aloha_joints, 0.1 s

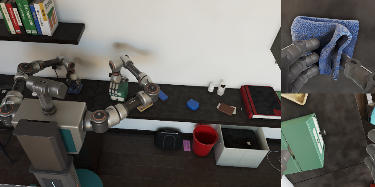R joints 91 53 -82 98 -89 98 63, 528 -286 179, 0 0 -100, -95 31 0, 117, tips 0 -68 145, 23 66 147, 0 66 147, -23 66 146. L joints 93 14 -114 55 -74 73 125, 668 99 39, 0 0 -100, 5 100 0, 28, tips 0 24 145, 23 -21 147, 0 -22 146, -23 -21 147. Torso joints 592. Base. Camera -795 -532 1476, 70 4 -71, 7 -100 2
[1.621, 0.239, -1.993, 0.955, -1.284, 1.273, 2.180, 0.22, 0.000, 0.024, 0.145, 0.023, -0.021, 0.147, 0.000, -0.022, 0.146, -0.023, -0.021, 0.147, 1.581, 0.924, -1.431, 1.703, -1.547, 1.717, 1.091, 0.92, 0.000, -0.068, 0.145, 0.023, 0.066, 0.147, 0.000, 0.066, 0.147, -0.023, 0.066, 0.146, 0.592, 0.000, 0.000, 0.000]

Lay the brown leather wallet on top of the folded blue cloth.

[1.624, 0.248, -1.992, 0.961, -1.284, 1.275, 2.177, 0.23, 0.000, 0.024, 0.144, 0.023, -0.022, 0.147, 0.000, -0.023, 0.146, -0.023, -0.022, 0.146, 1.581, 0.924, -1.431, 1.703, -1.547, 1.718, 1.091, 0.92, 0.000, -0.069, 0.145, 0.023, 0.066, 0.147, 0.000, 0.065, 0.146, -0.023, 0.066, 0.146, 0.592, 0.000, 0.000, 0.000]
